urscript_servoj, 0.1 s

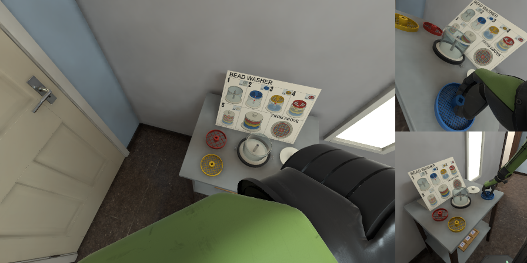R joints -42 38 58 17 50, 94 -502 26, 0 0 -100, 96 -27 0, 20, tips 15 27 124, 24 62 125, 6 62 125, -10 40 62. Torso joints 909. Base. Camera 109 -28 885, 44 -20 -88, -42 -91 0
servoj([-0.7313, 0.6665, 1.0115, 0.2949, 0.8701])
rq_move(201)
set_thumb([0.015, 0.027, 0.124])
set_index([0.024, 0.062, 0.125])
set_middle([0.006, 0.062, 0.125])
set_ring([-0.010, 0.040, 0.062])
set_torso([0.909])
set_base([0.000, 0.000, 0.0000])

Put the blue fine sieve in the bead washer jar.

servoj([-0.7750, 0.6983, 1.0704, 0.2861, 0.8768])
rq_move(240)
set_thumb([0.016, 0.039, 0.121])
set_index([0.023, 0.055, 0.123])
set_middle([0.006, 0.058, 0.123])
set_ring([-0.010, 0.041, 0.059])
set_base([0.000, 0.000, 0.0005])
